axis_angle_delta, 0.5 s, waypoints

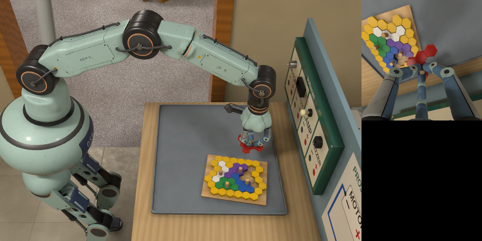R 641 -67 932, 1 1 -100, 76 65 1, 6, tips 0 -10 147, 10 6 147, -11 6 147. Base. Camera 484 -912 1898, -6 69 -72, 100 8 -1

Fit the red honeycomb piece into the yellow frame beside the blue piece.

position: 0.4 -7.3 -2.4; rotation: 0.00 0.00 -1.00 46.0; gripper: 0.0; thumb: 0.0 1.2 -0.6; index: -1.7 -0.9 -1.0; middle: 1.6 -1.0 -1.0
